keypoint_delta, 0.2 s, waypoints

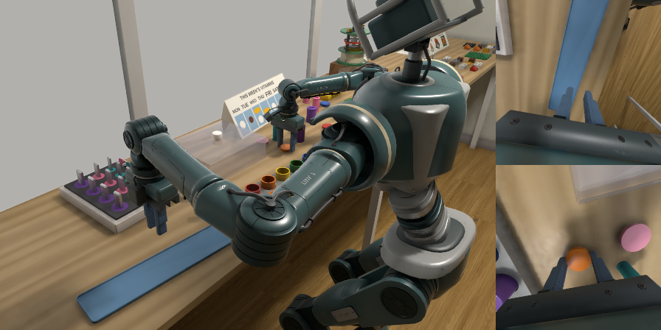R 138 666 1300, 1 100 1, -74 0 68, 44. L -188 532 677, -1 100 0, 73 1 -68, 21. Base. Camera 685, 0 50 87, 100 0 0

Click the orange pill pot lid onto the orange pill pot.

R500486499493500507507500493 B500500500
